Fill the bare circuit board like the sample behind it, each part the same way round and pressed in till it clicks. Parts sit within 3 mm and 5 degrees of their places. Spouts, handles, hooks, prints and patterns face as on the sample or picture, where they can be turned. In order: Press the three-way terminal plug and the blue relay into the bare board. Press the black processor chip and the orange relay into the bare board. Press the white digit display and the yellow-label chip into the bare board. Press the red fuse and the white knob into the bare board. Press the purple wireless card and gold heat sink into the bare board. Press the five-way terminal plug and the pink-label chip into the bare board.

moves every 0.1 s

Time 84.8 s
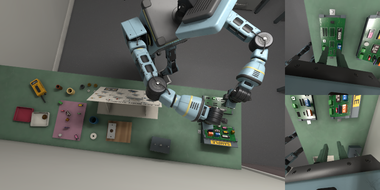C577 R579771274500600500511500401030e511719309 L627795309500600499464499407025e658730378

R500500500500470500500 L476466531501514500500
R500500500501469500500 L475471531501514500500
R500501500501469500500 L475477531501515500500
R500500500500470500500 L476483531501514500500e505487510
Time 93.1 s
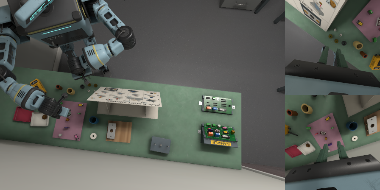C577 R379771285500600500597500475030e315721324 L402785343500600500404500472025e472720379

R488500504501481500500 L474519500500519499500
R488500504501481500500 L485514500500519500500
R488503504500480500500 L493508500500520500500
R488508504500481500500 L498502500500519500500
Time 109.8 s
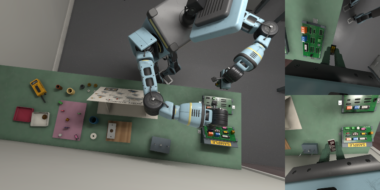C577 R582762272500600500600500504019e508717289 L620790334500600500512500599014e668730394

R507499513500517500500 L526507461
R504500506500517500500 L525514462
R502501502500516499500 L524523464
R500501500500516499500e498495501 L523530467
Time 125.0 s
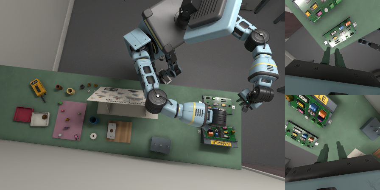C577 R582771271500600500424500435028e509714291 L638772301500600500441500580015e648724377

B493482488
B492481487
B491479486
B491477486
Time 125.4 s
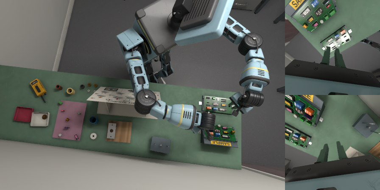C577 R568771267500600500422500438028e496714291 L625772295500600500444500583015e638724371

B490475485
B489474483
B489473482
B489471481
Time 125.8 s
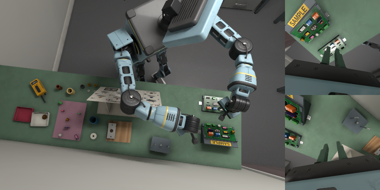C577 R549771264500600500419500441028e478714290 L607772288500600500448500585015e624724364

B488469480
B487468480
B486467479
B486466478
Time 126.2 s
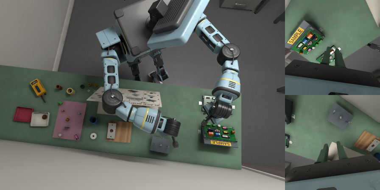C577 R525771260500600500415500447028e456714291 L585772281500600500453500588015e606724356

B486465477
B486464477
B485463476
B484462476
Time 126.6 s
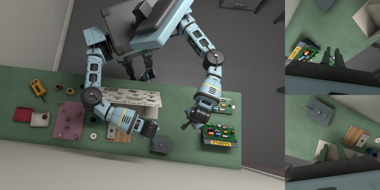C577 R498771258500600500412500453028e431714294 L559772275500600500460500592015e585724347

R499500501 B484462476
B485461475
B484461475
B484460475
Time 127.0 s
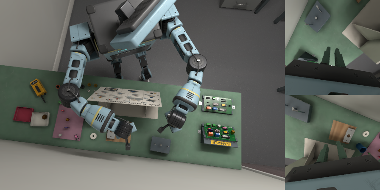C577 R468771258500600500409500460028e404714299 L530772270500600500467500594015e562724340

B484460474
B484460474
B483460474
B483459474
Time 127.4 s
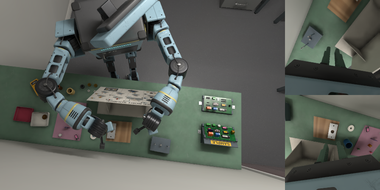C577 R437771260500600500406500467028e377714306 L500772267500600500474500597015e538724335

B483459474
B484461475
B484461474
B484461475
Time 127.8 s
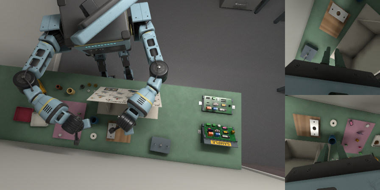C577 R407771265500600500403500474028e350714315 L470772267500600500482500598015e513724332

B484461475
B485462476
B485463476
B485464477
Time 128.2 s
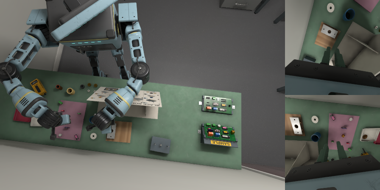C577 R379771271500600500402500482028e326714326 L442771269500600500489500599015e489724330

B485464477
B486465478
B487466478
B487468479
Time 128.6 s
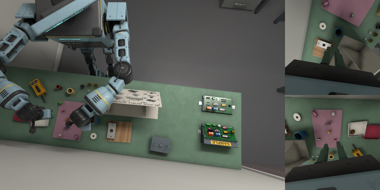C577 R353771279500600500401500488028e304714337 L416771272500600500496500600015e468724330

B487469480
B488471481
B489472482
B490473483
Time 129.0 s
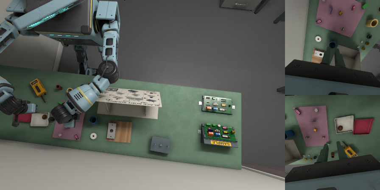C577 R332771287500600500400500494028e286714348 L394771277500600500502500600015e449724332

B490475484
B491477485
B491479486
B492480487
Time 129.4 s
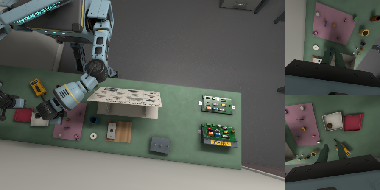C577 R315771295500600500400500499028e273714357 L377771281500600500507500600015e435724333

B493481489
B494483490
B494485490
B495487491
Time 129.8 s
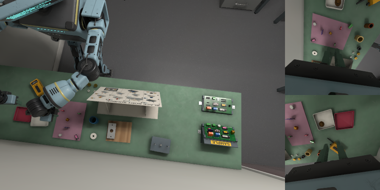C577 R304771300500600500400500502028e263714364 L365772285500600500510500600015e424724335

B496490493
B497492495
B497493496
B498495497
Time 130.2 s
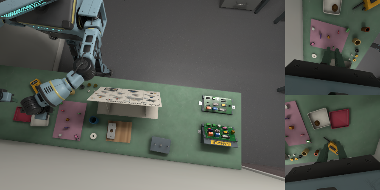C577 R298771303500600500400500504028e258714368 L359772287500600500511500599015e419724336

hold
hold
hold
R496505500500503500500 L499505501
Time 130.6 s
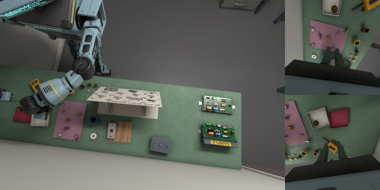C577 R297771304500600500400500504028e258714369 L358772287500600500512500599015e418724336

R490511501500507500500 L497511504
R485522501500512500500 L494522507
R486531500500516500500 L492531509
R492540500500518500500 L491542512
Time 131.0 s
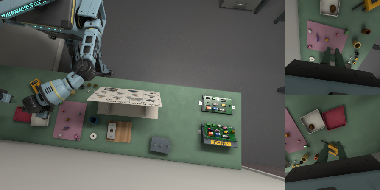C577 R292780304500600500402500521028e254718369 L356780290500600500512500599015e419728336

R498544500499519500500 L490548513500501500500
R500539500499519500500 L491553512
R500528500500519500500 L493550509
R500518500500519500500 L495544506
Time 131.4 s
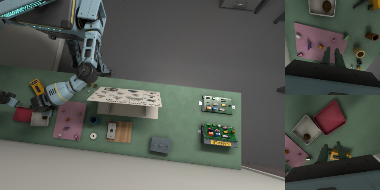C577 R291795304500600500411500545028e254725368 L353799294500600500513500599015e419739335

R500509500500517500500 L498536503
R500503500500513500500 L500525501
R500501500500509500500 L500516500
R500500500500505500500 L500506500
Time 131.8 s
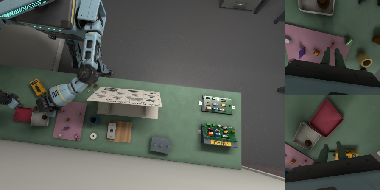C577 R291799304500600500424500565028e254726368 L352814296499600500513500599015e417745335

hold
L500500500
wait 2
L500502500
L500504500501500500500
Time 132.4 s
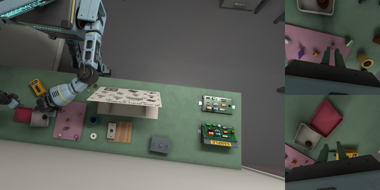C577 R291799304500600500425500566028e254726368 L352815296499600500513500599015e417746335

L499509501
L499512501
L500514500
L500513500
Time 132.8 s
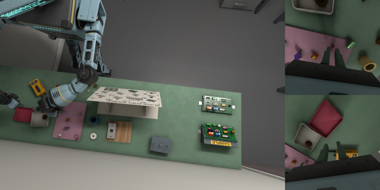C577 R291799304500600500425500566028e254726368 L352819296499600501513499599015e416748336

L500510500
L500506500
L500503500
hold
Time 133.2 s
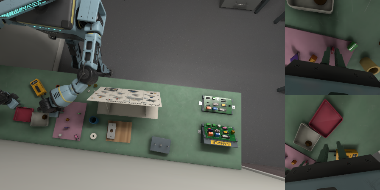C577 R291799304500600500425500566028e254726368 L351822296499600501513499599015e416750336

hold
L500500500500500500485
hold
hold
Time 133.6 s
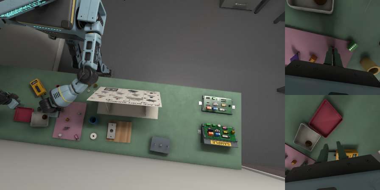C577 R291799304500600500425500566028e254726368 L351822296499600501513499599005e416750336

hold
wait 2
R500500500500502500500 L500495500
R500500500500505500500e501495501 L500489500
R500499500499509500500 L499480498500501500500
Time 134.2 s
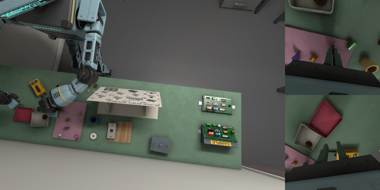C577 R291799304500600501427500569028e254725368 L351820296499600501513499599004e416749336

R501499500499513500500 L497471496500503500500
R500500500500517500500 L492461491500508500500
R500500500500519500500 L488454486500513500500
R499500500500519500500 L488451485500516500500
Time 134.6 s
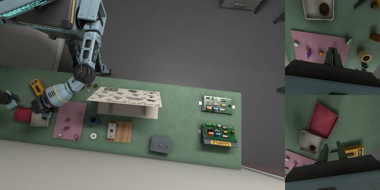C577 R291799304500600500445500584028e255724368 L349804292499600501524500597004e412741336

R500500500500519500500 L491449488500517500500
R500500500500519500500 L495450494499518500500
R500500500500518500500 L499452498500518500500
R500500500500517500500 L500458500500518500500
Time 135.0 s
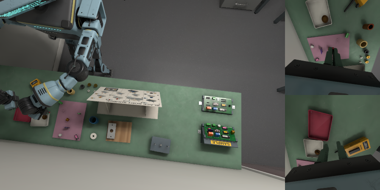C577 R291799304500600500471500596028e255724368 L346783289500600500549500587004e407730337

R500500500500515500500 L500467500500517500500
R500500500500511500500 L500478500500513500500
R500500500500506500500 L500486500500508500500
L500494500500504500500
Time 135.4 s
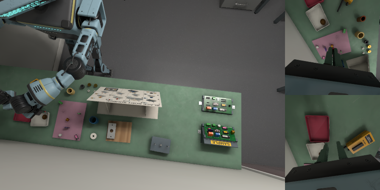C577 R291799304500600500488500599028e255723368 L346772289500600500565500576004e406725337

R500500500500501500500
hold
hold
hold
B501502502
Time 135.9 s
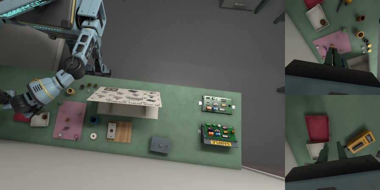C577 R291799304500600500489500599028e255723368 L346771289500600500566500575004e406725338

B502507505
B504512509
B506517512
B508522516
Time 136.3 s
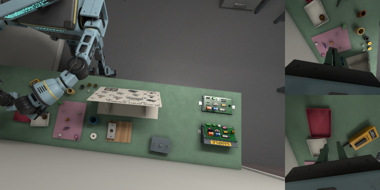C577 R299799300500600500486500599028e261723363 L354771286500600500564500577004e412725336

B509526519
B510529521
R501500500 B510532523
B511535525
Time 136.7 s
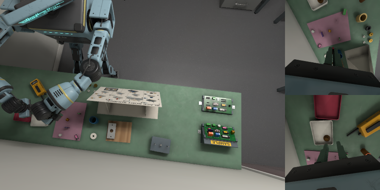C577 R319799290500600500480500598028e278723351 L375771280500600500559500581004e431725334

B512536526
B512537527
B512537528
B512537527
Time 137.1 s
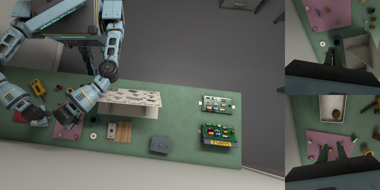C577 R343799281500600500473500596028e301723337 L400771275500600500553500585004e454725332

B512535526
B511534525
B510531523
B509528520
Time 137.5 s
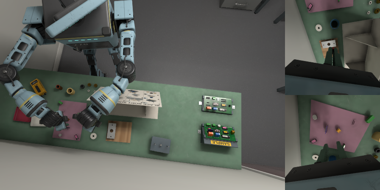C577 R373799272500600500465500594028e322723326 L430772271499600500546500589004e476725333

B508524517
B507520515
B506516512
B504511508
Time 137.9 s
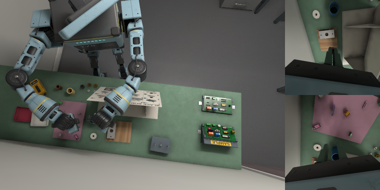C577 R388799269500600500461500592028e336723319 L445771270499600500542500591004e489725334

B502505504
hold
hold
hold
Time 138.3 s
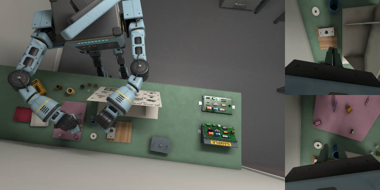C577 R391799268500600500460500592028e338723319 L448771270500600500541500591004e491725334

L501500500
hold
hold
hold
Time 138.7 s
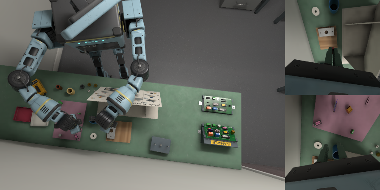C577 R392799268500600500460500592028e338723319 L449771270500600500541500591004e491725334

R495500498
R489500496
R478500492
R469500488
